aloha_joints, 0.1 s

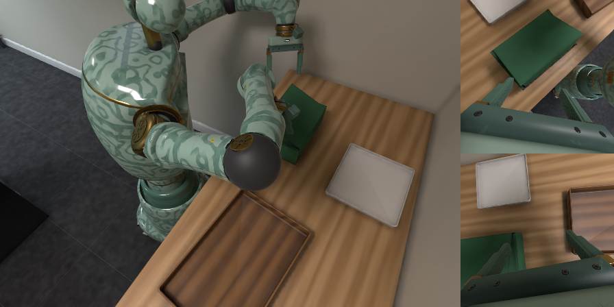R joints 142 44 -115 137 -123 105 89, 426 -221 181, 35 -26 -90, -59 -81 1, 110. L joints 104 37 -77 99 -104 99 -60, 512 88 191, -2 -42 -91, -100 5 0, 93. Torso joints 236. Base. Camera 237 -678 794, 5 59 -81, 99 -13 -4
[1.822, 0.654, -1.341, 1.736, -1.816, 1.728, -1.050, 0.84, 2.482, 0.776, -2.014, 2.386, -2.150, 1.841, 1.553, 1.00, 0.236, 0.000, 0.000, 0.000]

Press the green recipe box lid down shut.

[1.816, 0.585, -1.353, 1.751, -1.793, 1.735, -1.117, 0.84, 2.481, 0.777, -2.015, 2.387, -2.151, 1.840, 1.553, 1.00, 0.236, 0.000, 0.000, 0.000]
